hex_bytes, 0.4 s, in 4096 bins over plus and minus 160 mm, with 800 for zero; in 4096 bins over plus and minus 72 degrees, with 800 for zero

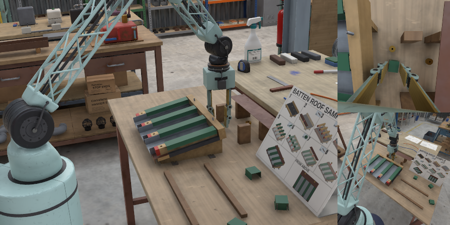R 174 777 1733, 0 100 0, 99 0 13, 46. Base. Camera 816, -2 38 92, 100 6 0

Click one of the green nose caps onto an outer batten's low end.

7F87FC8B77FD809800BD3800800800
